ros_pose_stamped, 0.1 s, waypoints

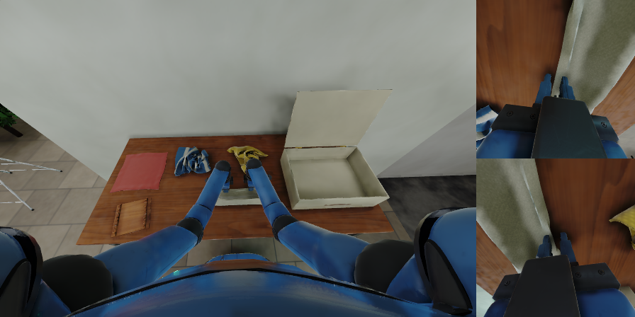R 528 -96 13, 0 0 -100, 100 0 0, 20. L 522 51 13, 0 0 -100, -100 0 0, 20. Base. Camera 102 -3 874, 60 -2 -80, -4 -100 0
right_pose: {position: {x: 0.5283, y: -0.0963, z: 0.0132}, orientation: {x: -0.707, y: -0.707, z: 0.000, w: 0.003}}
right_gripper: {position: 0.0203}
left_pose: {position: {x: 0.5224, y: 0.0514, z: 0.0134}, orientation: {x: 0.708, y: -0.706, z: 0.000, w: 0.001}}
left_gripper: {position: 0.0205}
base: {forward: 0.0000, left: 0.0000, turn_left: 0.000}

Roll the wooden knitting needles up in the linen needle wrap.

right_pose: {position: {x: 0.5354, y: -0.0966, z: 0.0099}, orientation: {x: -0.706, y: -0.709, z: -0.001, w: 0.000}}
right_gripper: {position: 0.0200}
left_pose: {position: {x: 0.5295, y: 0.0520, z: 0.0111}, orientation: {x: 0.706, y: -0.708, z: 0.001, w: -0.003}}
left_gripper: {position: 0.0203}
base: {forward: 0.0003, left: -0.0004, turn_left: 0.000}
